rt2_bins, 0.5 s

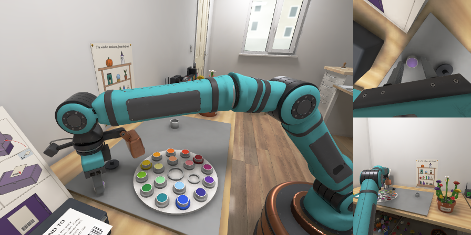R 789 628 36, 0 0 -100, 88 -48 0, 46. Camera 414 820 417, 46 -78 -42, -86 -52 2

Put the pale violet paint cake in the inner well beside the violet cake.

0 128 128 127 128 128 128 241
